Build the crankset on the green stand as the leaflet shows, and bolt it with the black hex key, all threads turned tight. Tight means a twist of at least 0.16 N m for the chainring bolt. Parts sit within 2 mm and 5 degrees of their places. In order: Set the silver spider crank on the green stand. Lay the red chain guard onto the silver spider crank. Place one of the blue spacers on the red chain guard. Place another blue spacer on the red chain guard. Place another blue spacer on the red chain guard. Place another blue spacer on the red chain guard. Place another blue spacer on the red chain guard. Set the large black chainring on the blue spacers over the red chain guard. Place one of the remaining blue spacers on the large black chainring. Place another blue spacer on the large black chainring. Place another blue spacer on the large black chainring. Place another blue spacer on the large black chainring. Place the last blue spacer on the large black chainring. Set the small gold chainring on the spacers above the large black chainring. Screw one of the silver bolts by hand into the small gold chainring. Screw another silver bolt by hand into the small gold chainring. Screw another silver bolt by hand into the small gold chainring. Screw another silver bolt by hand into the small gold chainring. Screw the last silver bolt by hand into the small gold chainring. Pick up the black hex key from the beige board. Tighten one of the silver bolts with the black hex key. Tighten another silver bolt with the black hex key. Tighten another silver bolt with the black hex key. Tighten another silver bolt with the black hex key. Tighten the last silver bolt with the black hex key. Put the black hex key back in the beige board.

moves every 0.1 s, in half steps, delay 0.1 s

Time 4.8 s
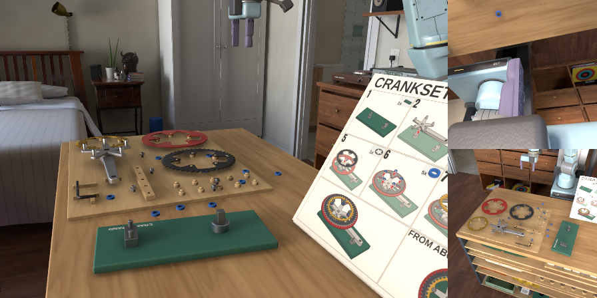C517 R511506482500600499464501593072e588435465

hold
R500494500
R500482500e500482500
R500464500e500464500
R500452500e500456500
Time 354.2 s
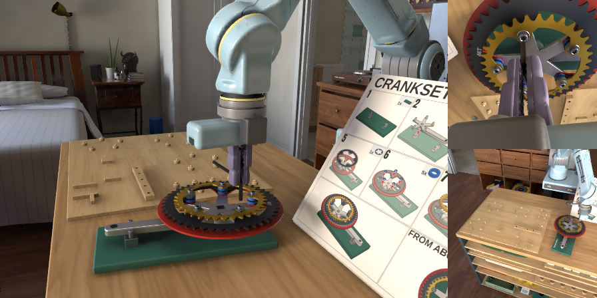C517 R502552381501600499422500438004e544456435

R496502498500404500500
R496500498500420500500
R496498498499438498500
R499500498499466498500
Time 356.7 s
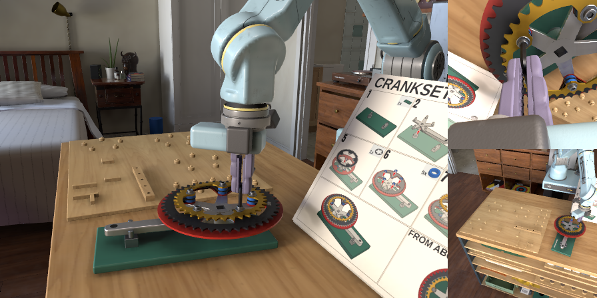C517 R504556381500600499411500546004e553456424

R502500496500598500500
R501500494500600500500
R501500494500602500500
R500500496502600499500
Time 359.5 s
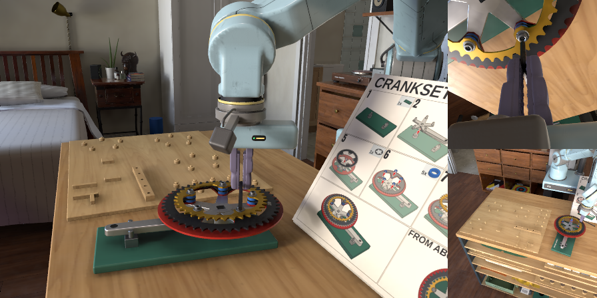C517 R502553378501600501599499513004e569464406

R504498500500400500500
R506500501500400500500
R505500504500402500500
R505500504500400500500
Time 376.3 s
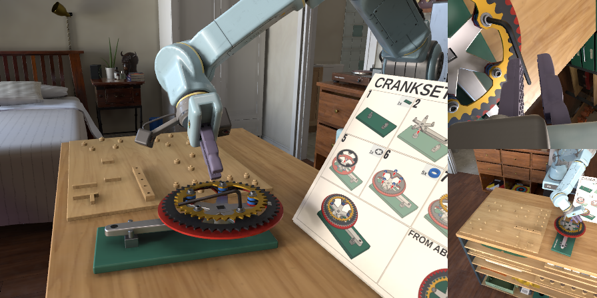C517 R493549379527565429508425434014e545470419

R489514502470504490500e461526524
R494524501480504494500e471532511
R496532500
R500522500497500499500
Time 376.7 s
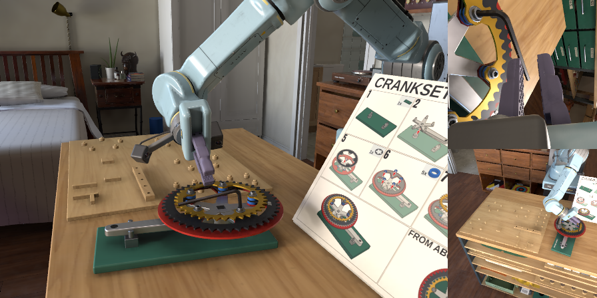C517 R491553380528549418503414449014e539476422

hold
hold
hold
hold
R504504491506492501500
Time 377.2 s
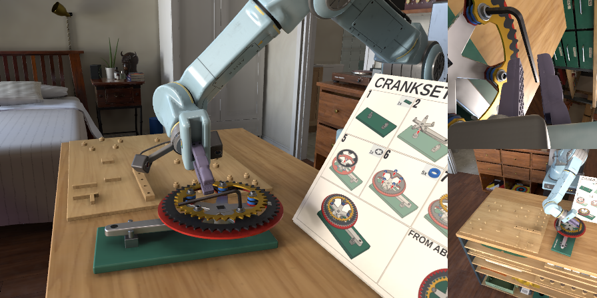C517 R491555380528549417503413450014e539477423

R507506481511486503500
R508510479510488501500
R507510481504496500486
R506506487500500500500
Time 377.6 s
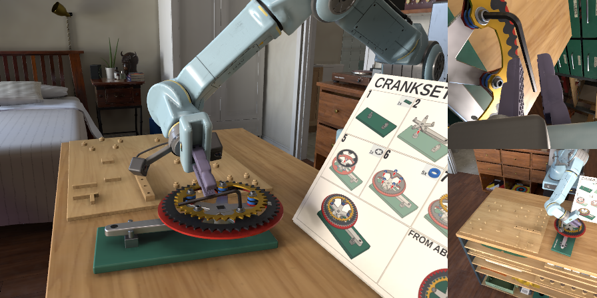C517 R492556376534554423507417445014e540479420

hold
R502498499
R500498500
hold
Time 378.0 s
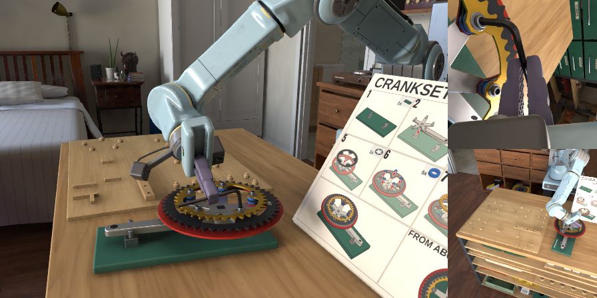C517 R492556375533553422507416446004e540479420

R500498500
hold
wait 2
R504494502490500513500
R505486504482498525500
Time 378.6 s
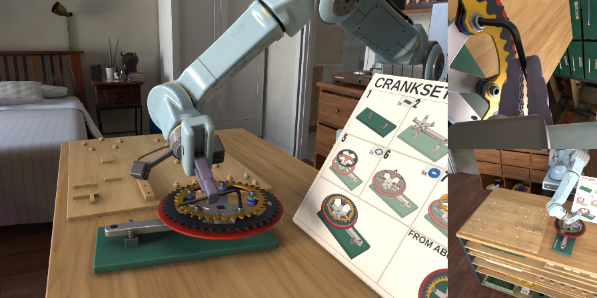C517 R492556375533553422508416446004e540478420

R505476504487500517500
R500470504497496507500
R496468512507482503500
R492470526516466507500
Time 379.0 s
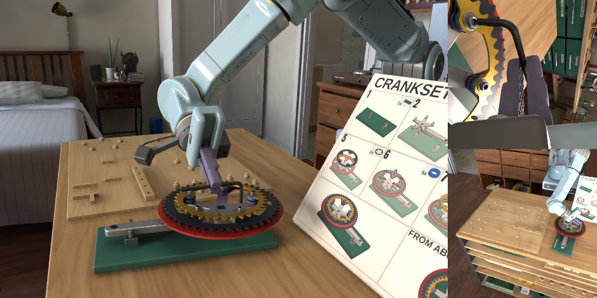C517 R493550377531552421521415452004e541473422

R490486541522450512500
R488504552527436517500
R482516558528428523500
R478520560525426529500
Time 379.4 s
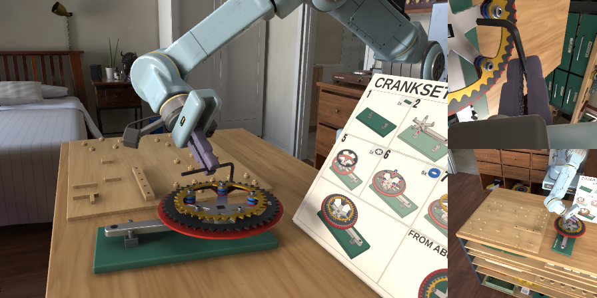C517 R491549385551567446547426452004e535477427

R478522563520422532500
R477522561518424533500
R471522560513422537500
R472520557507422538500
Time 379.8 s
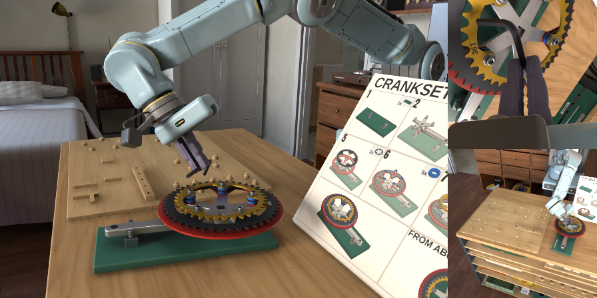C517 R486553399551585487583448481004e533480427

R471520556500424538500
R470520554495424538500
R469518552490424537500e526450500
R468518550484422536500
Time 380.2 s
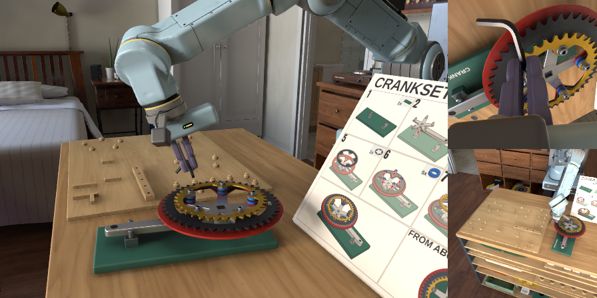C517 R479558411526596508590473533004e538472426

R470518547478424532500
R470518547474424530500
R472516546471424525500
R475514543468424520500
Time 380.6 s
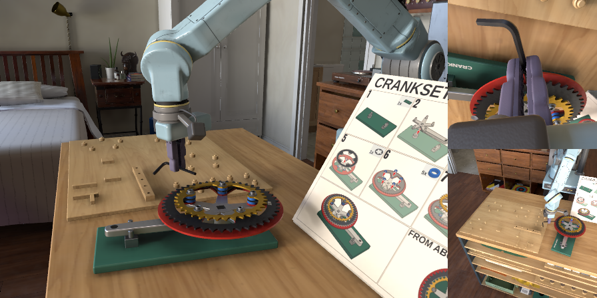C517 R473562421500600498560502580004e536461439

R477514542466428517500
R480512540467432511500
R483514537465434505500
R484516536467436499500
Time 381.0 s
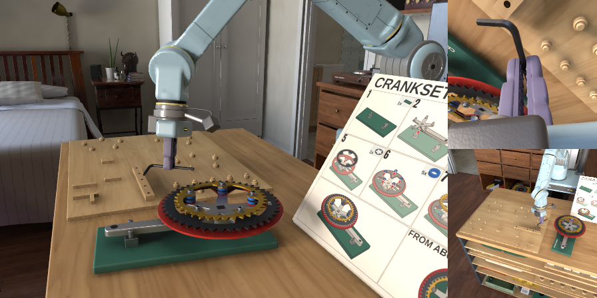C517 R468565430497596473510528596004e526462466

R488518533470444497500
R491524527474452495500
R494532520481464495500
R495536515489478497500
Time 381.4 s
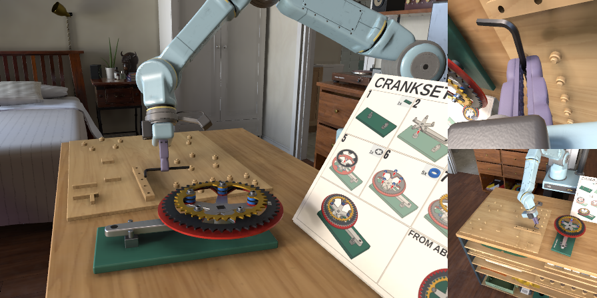C517 R466569437514588455474547584004e517475483

R500526507494488499500
hold
hold
hold
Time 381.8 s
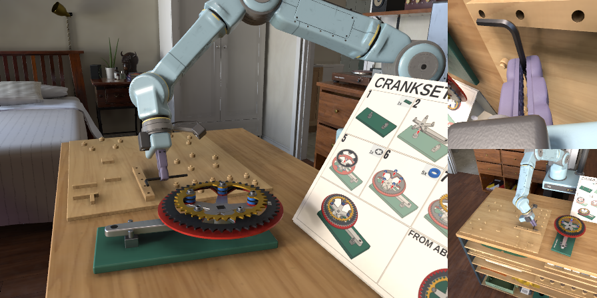C517 R466574438518586452468551580004e516479484

hold
R499506498503500498500
R499512498
R499512498503500498500
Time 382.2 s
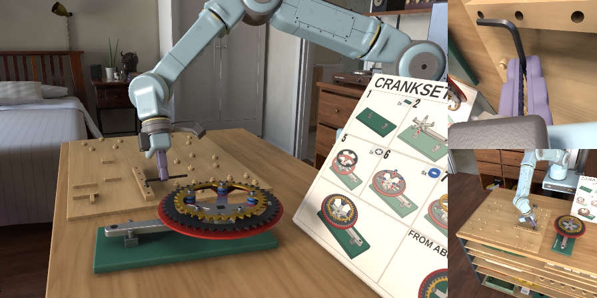C517 R465575438519587454469550581004e515480483

R498506501
hold
hold
hold
R502500499500500500510
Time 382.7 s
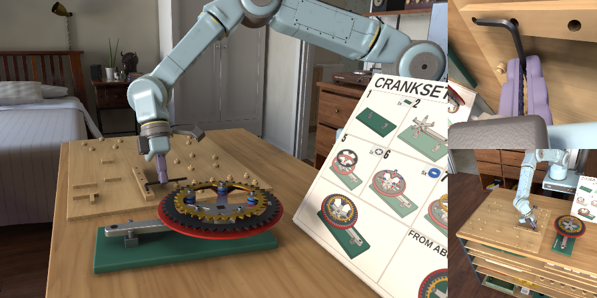C517 R465576438519587455469549581004e515480482

R500500500500500500504
R500500500
hold
hold
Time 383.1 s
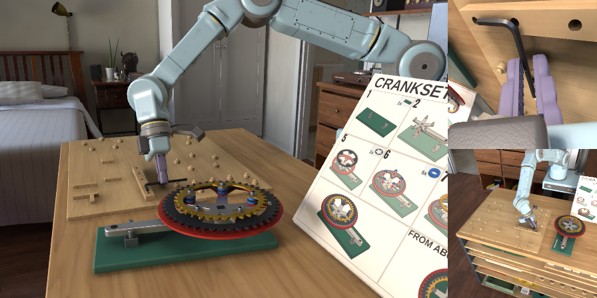C517 R465576438519587455469549581010e515480482

hold
R498496501
R498488504
R498482508503500505500
R501482509510502508500
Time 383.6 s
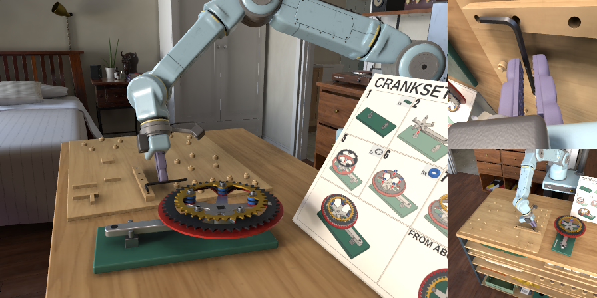C517 R465573439517588456468547582010e516478483

R502488503524502513500
R502494496541502517500
R504500491550500521500
R502502492555500520500
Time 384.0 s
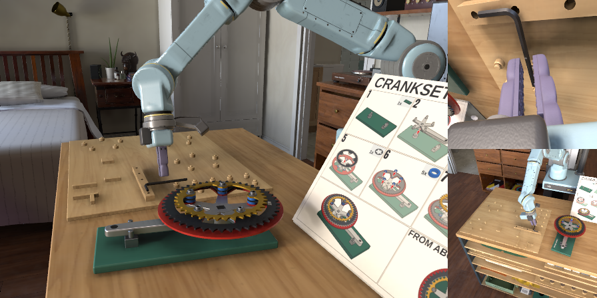C517 R466572439507598480465521591010e521469468

R501502494555500520500
R501502494553500521500
R503502493553500521500
R503504493555500520500
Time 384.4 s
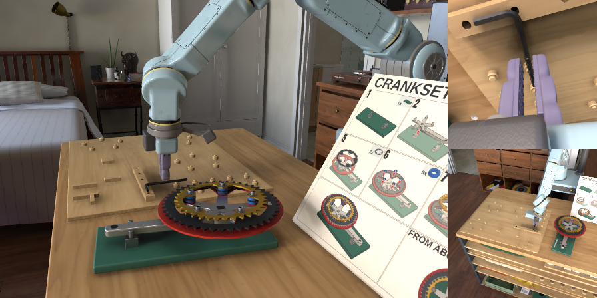C517 R466573438493598518465480592010e530469442

R501504494549500519500
R501502494540498515500
R500502500525500510500
R501502497512500504500
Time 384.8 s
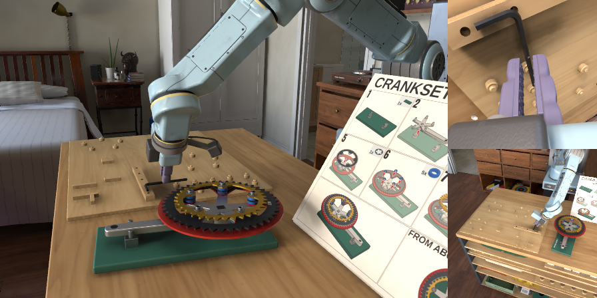C517 R466573437482587545469451582010e537476424

hold
hold
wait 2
R497508507
R496516512
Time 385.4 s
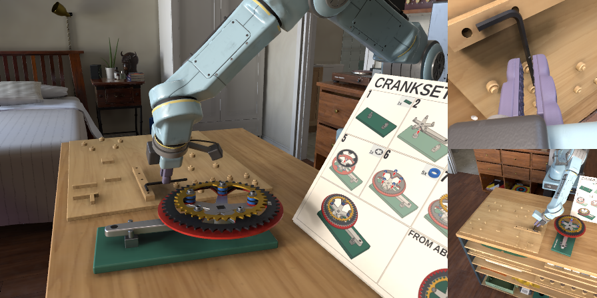C517 R466573437482587547469450581010e537477424

R496518512
R496514509
hold
hold
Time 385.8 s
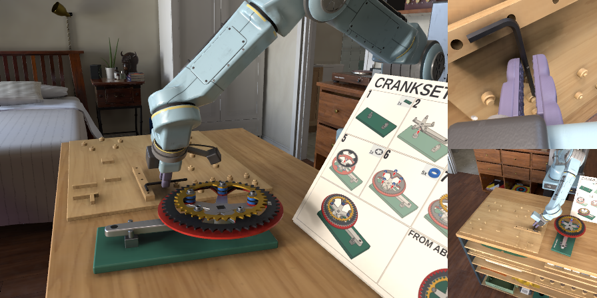C517 R465577439482587547469450581010e536479424

R500500500501500502490
hold
hold
hold
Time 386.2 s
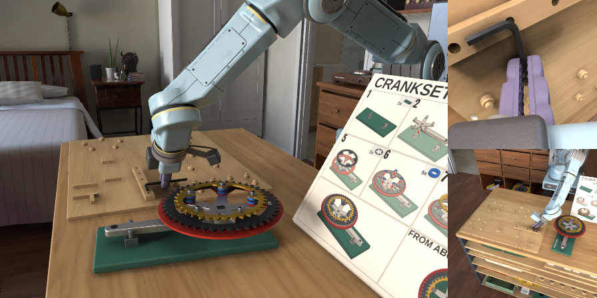C517 R465576439482586547469449580005e536479424

hold
hold
hold
R502488499
R497474499500496500500
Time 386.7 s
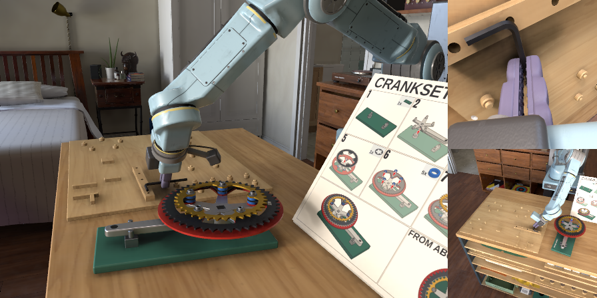C517 R465576439482586547469449580004e536479424

R476466496500476500500
R451472493500452500500
R423482486500426500500
R410492483500410500500
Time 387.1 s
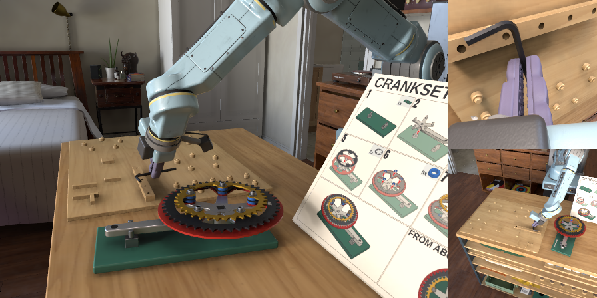C517 R456570438468586539444450566004e535474429

R400498479498400501500
R405500479498400501500
R415500480498410501500
R427502481498422501500
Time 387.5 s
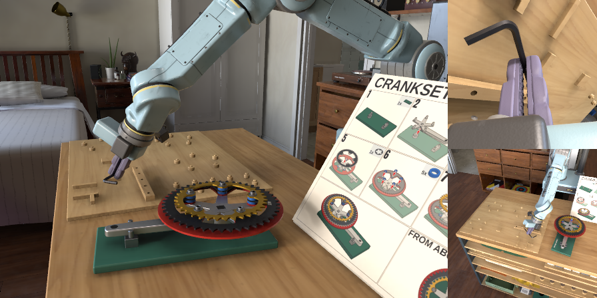C517 R436570433451587509414450514004e523477448

R437506485498432501500
R443510488498438501500
R453518492497450502500
R468526494497466502500
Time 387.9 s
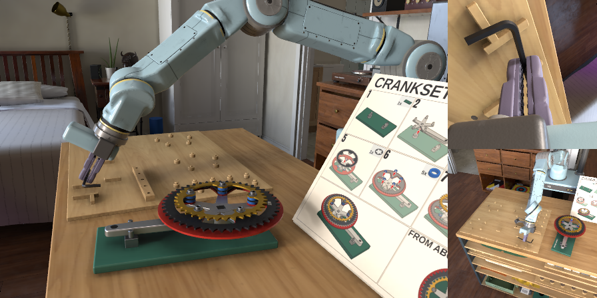C517 R424573430452587486417450475004e514489466

R482524497498478501500
R493512500
hold
hold
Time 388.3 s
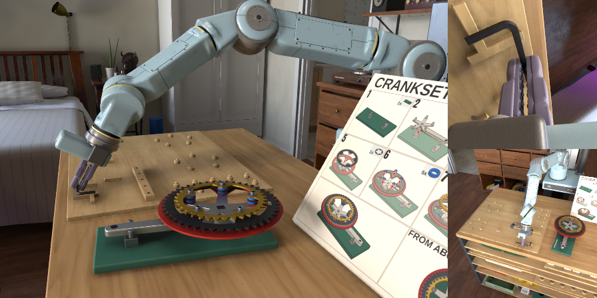C517 R422576430453586481420450468004e512495469

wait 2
R498506501
R498512501
R498512501499500498500
R500506500
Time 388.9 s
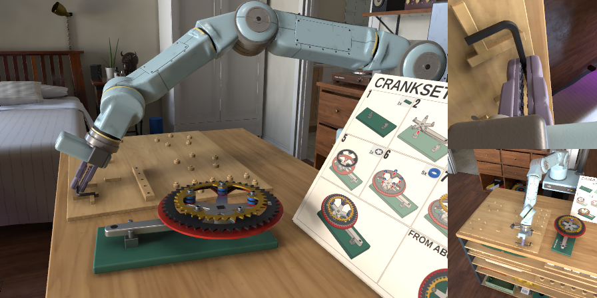C517 R422577430454587480420450468004e512497469

hold
hold
hold
R501500502500500500510
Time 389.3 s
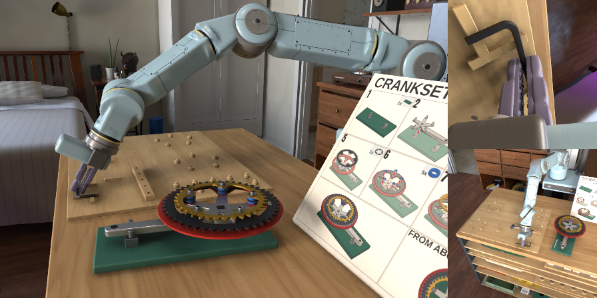C517 R422578430454587480420450468005e512497470

R501500502500500500504
hold
hold
hold
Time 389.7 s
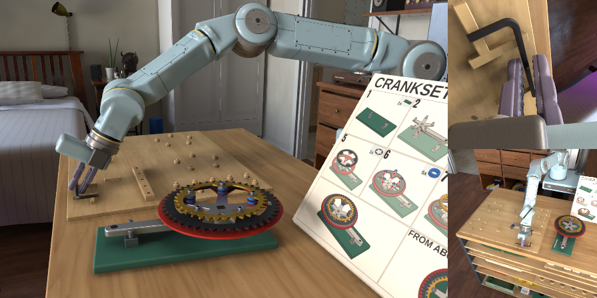C517 R422578430454587480420450468010e512497470

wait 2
R503496501
R509482504
R519460507
R520438509
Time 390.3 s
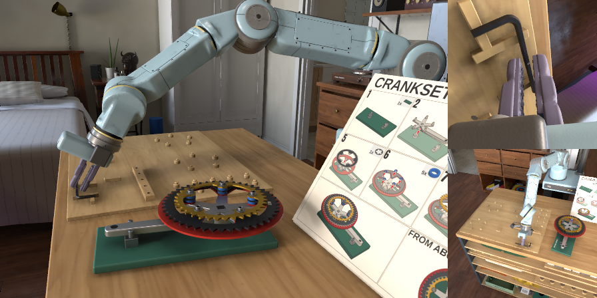C517 R424574431454587480420450468010e513491471

R515426505
R507428500
R502436499
R500446500
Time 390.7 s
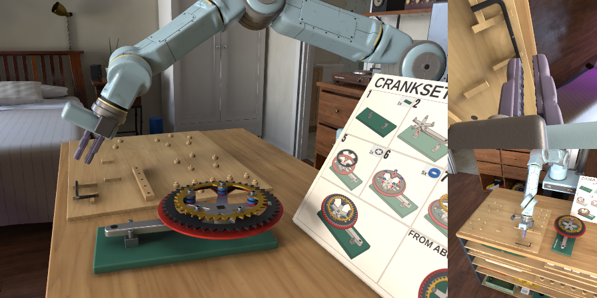C517 R426559431454587480420450468010e516480473

R498454501
R500470500
R500488500
hold
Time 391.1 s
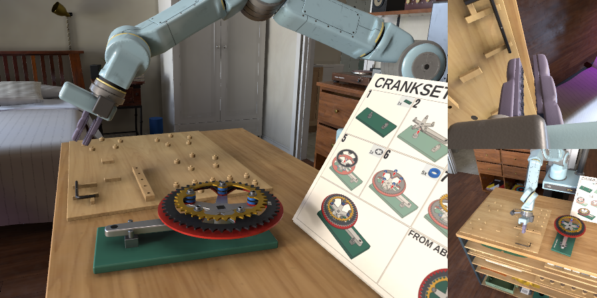C517 R426552431454587480420450468010e517476473

hold
hold
hold
hold
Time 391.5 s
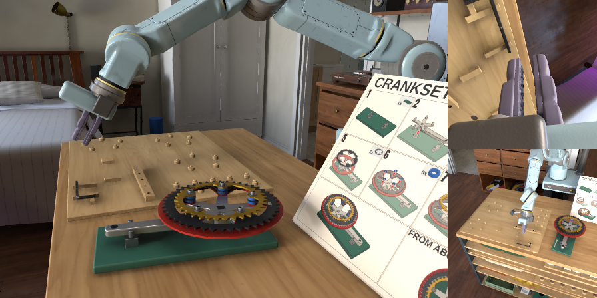C517 R426552431454587480420450468010e517476473

hold
hold
hold
hold
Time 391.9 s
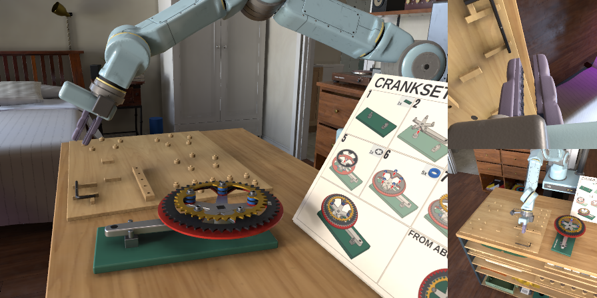C517 R426552431454587480420450468010e517476473

done
